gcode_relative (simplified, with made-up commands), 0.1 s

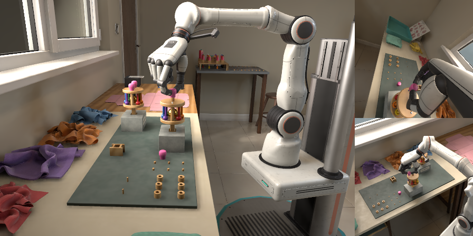R 552 56 209, 1 0 -100, 73 69 0, 8, tips 24 45 154, 25 86 157, 9 64 89, -14 60 80, -31 59 72. Base. Camera 745 937 410, -23 -93 -30, -97 23 1

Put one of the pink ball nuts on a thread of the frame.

G91 G1 X0.3 Y0.2 Z-3.4 A0.0 B0.0 C0.0 S0.0
